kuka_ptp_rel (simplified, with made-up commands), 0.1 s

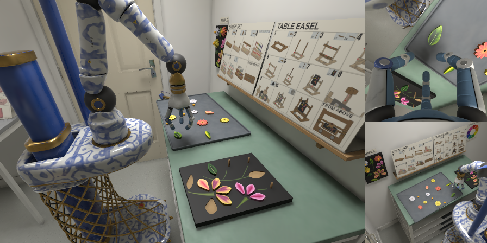R joints -3 5 -9 135 0 40 -22, 357 -35 96, 0 -1 -100, 97 26 0, 51, tips 0 -36 147, 28 16 147, -28 16 147. Torso joints 528. Base. Camera 260 -673 470, 14 86 -49, 98 -20 -6

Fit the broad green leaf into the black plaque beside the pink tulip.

PTP_REL {A1 -1.22, A2 0.40, A3 1.02, A4 1.01, A5 -0.01, A6 -1.42, A7 2.24}
GRIP(35.2)
SET_thumb({thumb_x 0.0, thumb_y -1.0, thumb_z 0.0})
